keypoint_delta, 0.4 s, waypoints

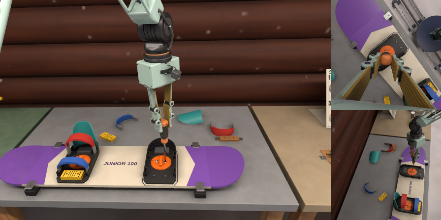R -24 478 714, 3 100 -5, -75 -1 -66, 32. Camera 717, -2 51 86, 100 3 0

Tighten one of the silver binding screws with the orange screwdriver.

R504501501491500476499500521
